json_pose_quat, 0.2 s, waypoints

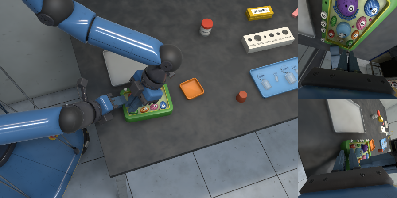R 442 170 37, 35 70 -63, 59 36 73, 16. L 488 154 70, -35 -36 -87, 72 -69 0, 9. Camera 651 -261 1004, -12 44 -89, 95 32 4
{"right": {"position": [0.442, 0.170, 0.037], "rotation": [0.022, 0.367, 0.824, 0.432], "gripper": 0.016}, "left": {"position": [0.488, 0.154, 0.070], "rotation": [0.099, 0.888, 0.382, -0.237], "gripper": 0.009}}

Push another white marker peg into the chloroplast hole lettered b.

{"right": {"position": [0.440, 0.169, 0.027], "rotation": [0.016, 0.371, 0.828, 0.421], "gripper": 0.014}, "left": {"position": [0.490, 0.155, 0.066], "rotation": [0.101, 0.888, 0.382, -0.237], "gripper": 0.007}}
